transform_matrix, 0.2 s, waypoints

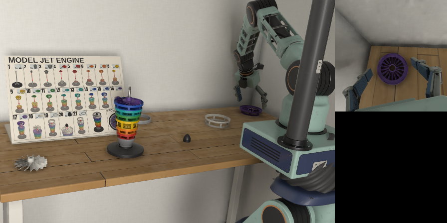R 647 -343 813, 17 -48 -86, -94 -33 0, 124. Base. Camera -768 911 1300, 83 -47 -30, -46 -88 10
matrix: 0.285 -0.944 0.167 0.647 -0.815 -0.330 -0.476 -0.343 0.504 -0.001 -0.864 0.813; gripper: 0.124
base: 0.000 0.000 0.000

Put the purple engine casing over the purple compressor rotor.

matrix: 0.284 -0.944 0.169 0.649 -0.815 -0.331 -0.476 -0.344 0.505 -0.003 -0.863 0.797
